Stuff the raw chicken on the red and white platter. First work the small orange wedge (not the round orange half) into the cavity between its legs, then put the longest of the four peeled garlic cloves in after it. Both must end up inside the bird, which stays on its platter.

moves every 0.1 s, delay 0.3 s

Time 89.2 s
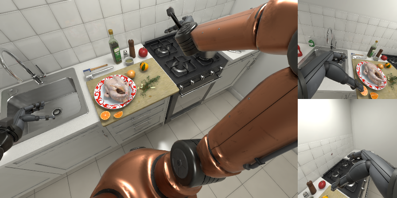C557 R527577391454551573578484560081t513490603i518589604m503590605r489590602e555522280 L399617314559553560574494433081t513510603i518411604m503411605r489410602e409531229

hold
Rm500499500
Ri498500500m500484499r500491501
Ri496500500m500463488r500464495
Ri496500500m501452468r502446473
Ri497500500m502462463r502455456
Rm502482471r502478459
Rm501495487r501496477
Rm500498494
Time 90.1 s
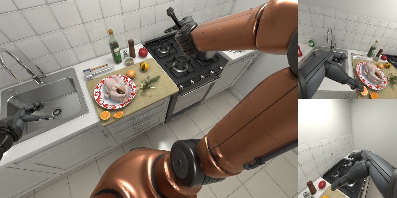C557 R527577391454551573578484560065t513490603i514589604m504546586r490545590e555522280 L399617314559553560574494433081t513510603i518411604m503411605r489410602e409531229

Rt500501500i500499500m500500496r500500497
R497506498500498500500t500511501i500489501
R491515494500495499500t500512501i500487501
R485526491499492499500t500515501i500485501
R480535488499489498500t500513500i500487500
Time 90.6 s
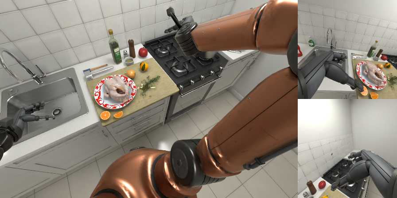C557 R527577391454551573578484561059t513490603i513588604m505536564r492534556e555522280 L399617314559553560574494433081t513510603i518411604m503411605r489410602e409531229

R477540486499488498500t500512500i500494500
R475542485499487498500t500506500i500495500
R474543486499486498500t499500500i499500500
R474543489499486498500t500509499i500488499m500500499r500500499
R475544491498486498500t500502500i500498500r501500500
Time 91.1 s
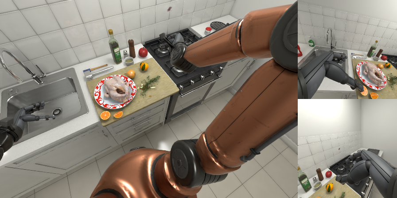C556 R517594384443554562565483574030t513510604i513569605m505537563r491534556e554523287 L399617314559553560574494433081t513510603i518411604m503411605r489410602e409531229

R475543491499487498500t501513498i501486498m500500499r500500499
R475543489499487498500t500498500i500504500m500500501r500500501
R475543486499487498500m500500501
R476541483499487498500
R476540480499487498500
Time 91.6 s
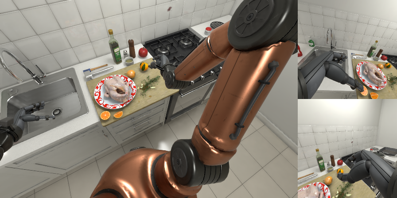C557 R503616378433557547545482587021t513516604i513562605m505537562r492534555e549530306 L399617314559553560574494433081t513510603i518411604m503411605r489410602e409531229

R477540480499487498500
R476540481499487498500
R476541483499487498500
R475541485499487498500
R475542485499486498500
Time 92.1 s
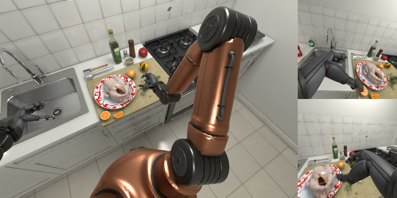C557 R488641367425561526519483597025t512514604i513566605m505537563r492534556e544546326 L399617314559553560574494433081t513510603i518411604m503411605r489410602e409531229

R474542485499486498500
R475542485499487498500
R474542485499487498500
R475540486499487498500
R476538487499488498500
